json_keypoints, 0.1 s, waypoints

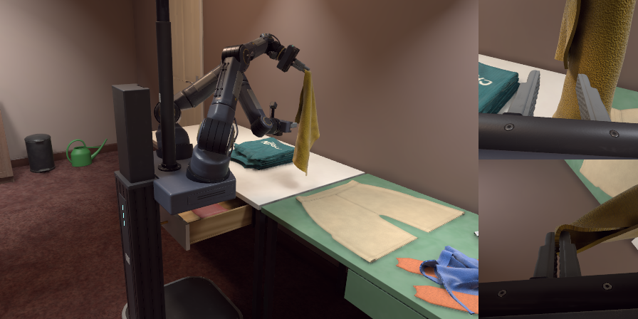R 612 -50 1325, 48 -74 -47, -26 39 -88, 3. L 543 -44 1088, 95 29 -13, 29 -96 0, 40. Base. Camera -563 -1260 1491, 53 78 -33, 83 -56 2
{"right": {"points": [553.9, 38.2, 1381.5, 615.0, -54.8, 1335.2, 609.0, -45.8, 1315.0]}, "left": {"points": [429.3, -78.9, 1104.1, 551.8, -73.1, 1088.3, 534.4, -15.7, 1088.3]}, "base": [0.0, 0.0, 0.000]}

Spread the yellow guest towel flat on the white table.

{"right": {"points": [553.3, 37.7, 1381.8, 614.5, -54.4, 1334.2, 609.2, -46.6, 1316.5]}, "left": {"points": [439.4, -74.5, 1103.6, 562.1, -68.3, 1089.3, 544.5, -10.9, 1089.4]}, "base": [0.6, -0.4, 0.000]}
